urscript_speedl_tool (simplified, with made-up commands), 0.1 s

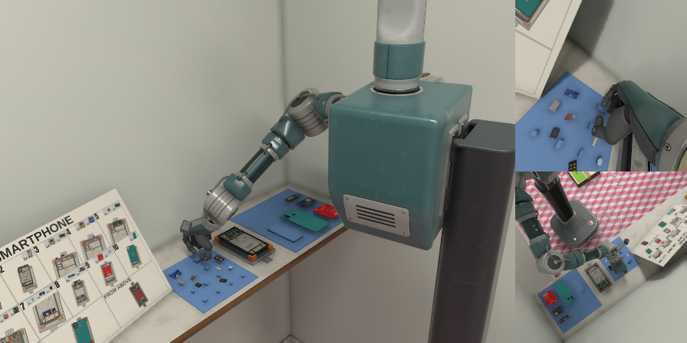R -199 743 1083, 0 100 0, -71 0 71, 10, tips 18 29 107, 18 65 108, 7 43 74, -10 40 66, -21 39 59. Base. Camera 1630, -2 41 91, 100 5 0

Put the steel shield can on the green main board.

speedl(in_tool([0.188, -0.061, 0.021, 0.00, 0.00, 0.00]), a=5)
rq_move(228)
set_thumb([0.000, 0.000, 0.000])
set_index([0.000, 0.000, 0.000])
set_middle([0.000, 0.000, 0.000])
set_ring([0.000, 0.000, 0.000])
set_little([0.000, 0.000, 0.000])
set_base([0.000, 0.000, 0.00])
